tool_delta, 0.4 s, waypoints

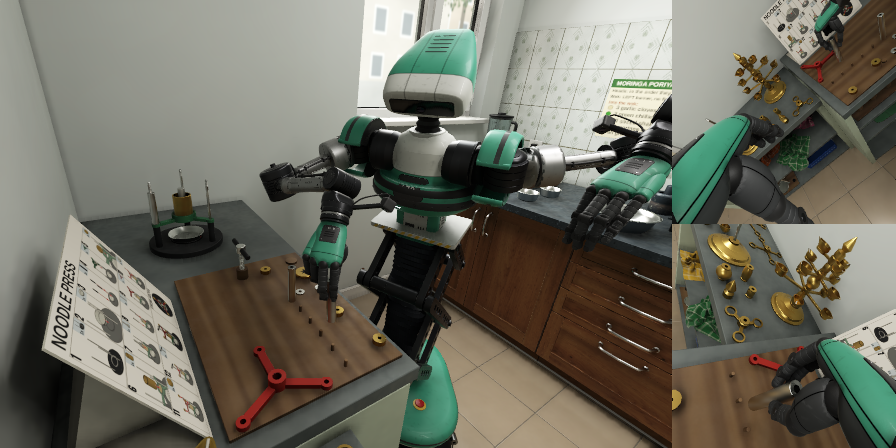R 10 391 569, 0 100 0, -25 -1 -97, 12, tips 15 32 124, 24 59 125, 6 59 126, -10 41 57, -22 41 52. L 448 218 518, -1 100 0, 90 1 43, 96, tips 15 12 123, 21 -106 124, 4 -106 125, -13 -107 122, -28 -104 102. Base. Camera 539, 2 39 92, 100 -5 0

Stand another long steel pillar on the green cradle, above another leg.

R421447448500500500488t501511497i499494498m500494498r500501499l500500500 L501500500500500500500 B500500500
